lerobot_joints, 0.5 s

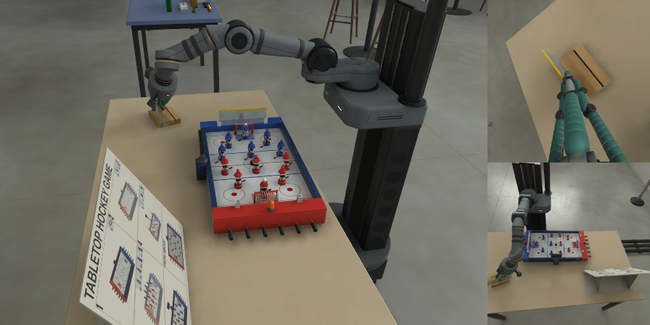R joints -1 1 67 48 -60 69 73, 775 -168 58, 18 -56 -81, -95 -30 -1, 17. Torso joints 710. Base. Camera 703 1269 739, -15 -82 -55, -98 17 1
{"j1.pos": -0.9, "j2.pos": 1.4, "j3.pos": 67.5, "j4.pos": 47.9, "j5.pos": -59.7, "j6.pos": 69.5, "j7.pos": 72.8, "grip.pos": 13, "t1.pos": 709.8, "forward.pos": 0.0, "left.pos": 0.0, "turn_left.pos": 0.0}

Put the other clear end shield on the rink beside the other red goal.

{"j1.pos": -0.9, "j2.pos": 1.4, "j3.pos": 67.5, "j4.pos": 47.9, "j5.pos": -59.7, "j6.pos": 69.3, "j7.pos": 72.9, "grip.pos": 0, "t1.pos": 709.8, "forward.pos": 0.0, "left.pos": 0.1, "turn_left.pos": 0.0}
